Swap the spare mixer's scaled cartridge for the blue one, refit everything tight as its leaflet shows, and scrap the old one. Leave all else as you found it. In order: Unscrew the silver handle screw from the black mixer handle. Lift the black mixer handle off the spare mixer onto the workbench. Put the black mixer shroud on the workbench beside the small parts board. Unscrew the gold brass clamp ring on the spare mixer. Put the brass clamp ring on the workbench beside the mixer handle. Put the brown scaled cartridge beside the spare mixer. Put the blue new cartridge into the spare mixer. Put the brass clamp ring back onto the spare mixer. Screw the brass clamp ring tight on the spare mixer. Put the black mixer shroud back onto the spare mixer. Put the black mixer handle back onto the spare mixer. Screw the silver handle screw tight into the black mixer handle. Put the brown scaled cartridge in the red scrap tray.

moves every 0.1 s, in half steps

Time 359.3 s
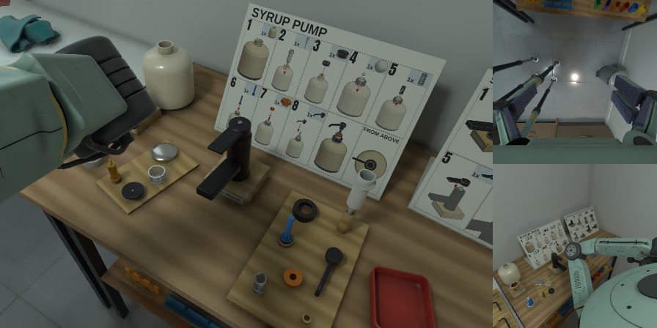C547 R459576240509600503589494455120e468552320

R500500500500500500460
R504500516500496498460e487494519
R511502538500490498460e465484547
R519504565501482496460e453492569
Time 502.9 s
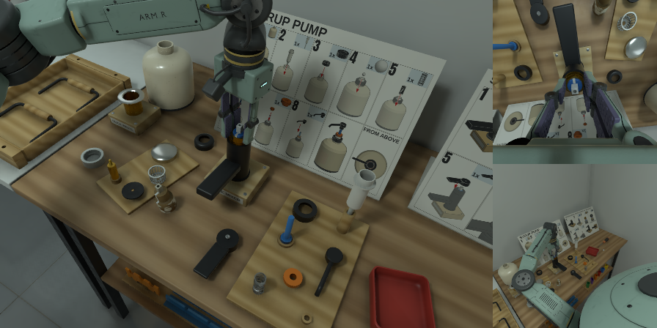C547 R506606372499600500430499571029e418565367

R500498500500614500500e501512502
R500498500500612500500
R500498500500614500500e501510502
R500498500500612500500e499486498
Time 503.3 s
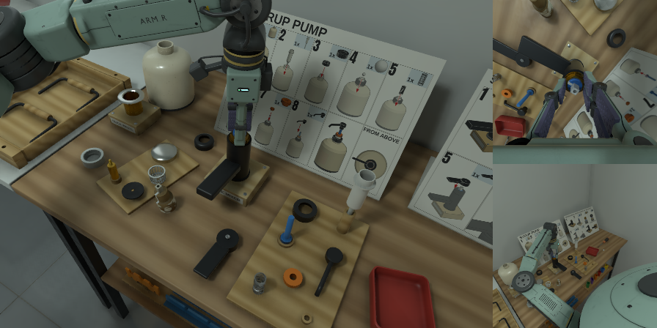C547 R506606372500600501508499600029e418568368

R500498500500616500500e497486497
R500498500500614500500
R500498500500612500500e503510503
R500498500500612500500
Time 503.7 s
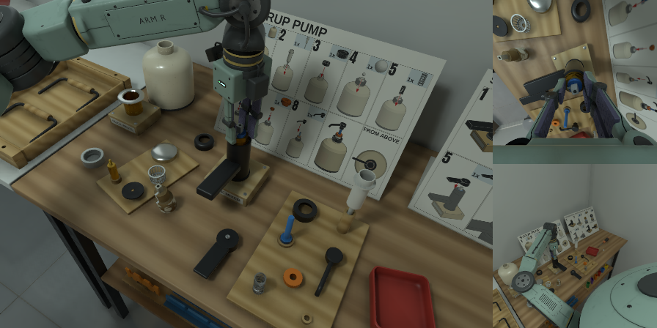C547 R506606372500600501582500558029e418567368

R500498500500582500500e502494499
R500498500500546500500e497476495
R500498500500528500500
R500498500500522500500
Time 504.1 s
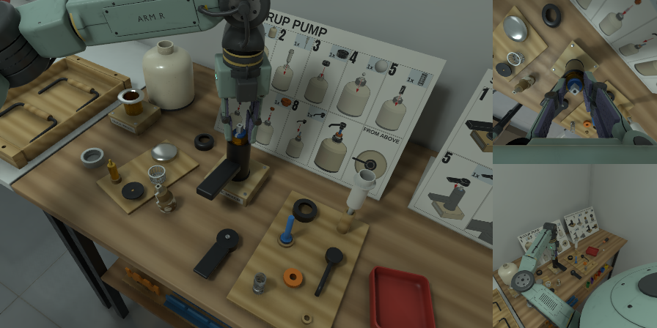C547 R506606372500600500599500517029e418566367

R500498500500522500500
R500498500500522500500e502496499
R500498500500522500500
R500498500500522500500
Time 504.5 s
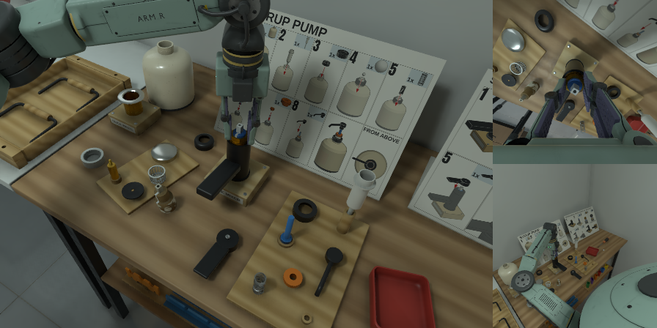C547 R506606372500600500600500500029e418566367

R500498500500522500500
R500498500500524500500
R500498500500524500500
R500498500500524500500
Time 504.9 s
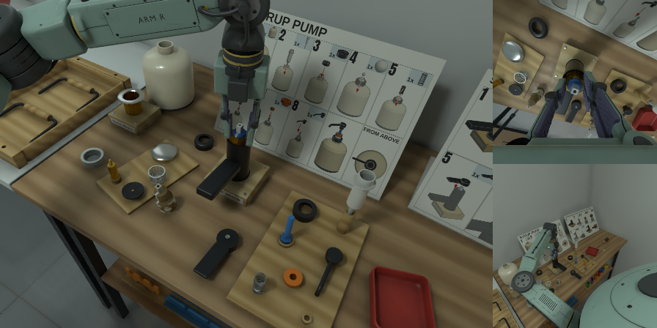C547 R506606372500600500599500484029e418567368

R500498500500524500500
R500498500500524500500e500496500
R500498500500520500500
R500500500500500500500
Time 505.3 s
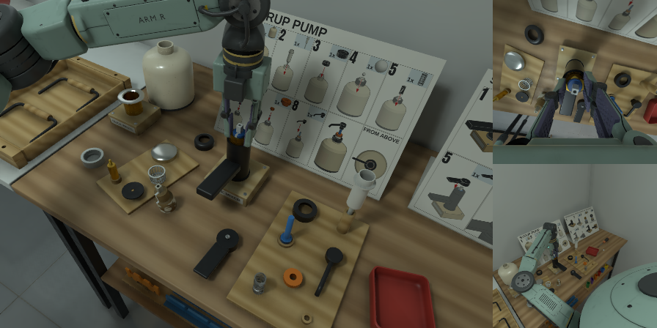C547 R506606372500600500595500470029e418567368

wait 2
R500500500500496500500
hold
R500500500500496500533
hold
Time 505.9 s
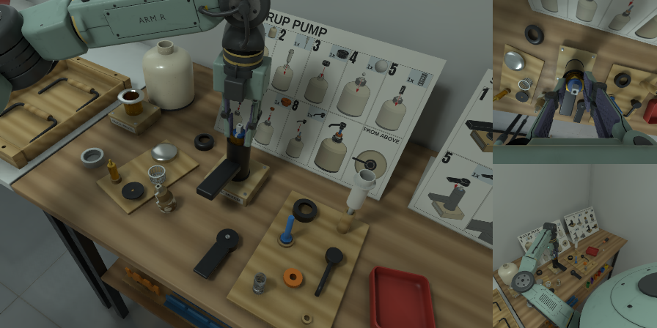C547 R506606372500600500596500471029e418567368

hold
hold
hold
hold
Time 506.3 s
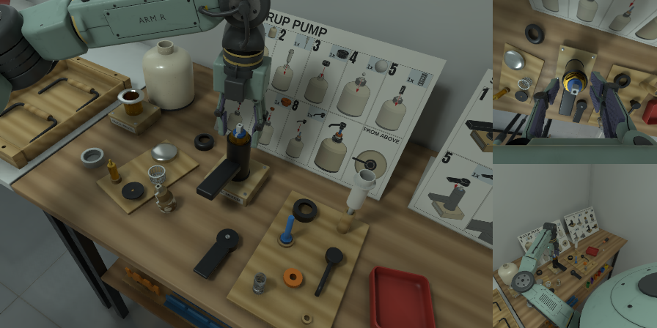C547 R506606372500600500596500472058e418567368

hold
hold
R500498500
R500480500
R500456500
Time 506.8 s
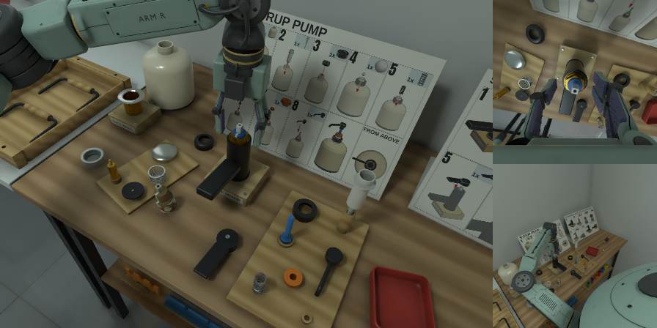C547 R506605372500600500596500473062e418566367

R491444510500502500500
R479446526500504500500
R464476551500506500500e474488504
R449518571500510500500e457508514
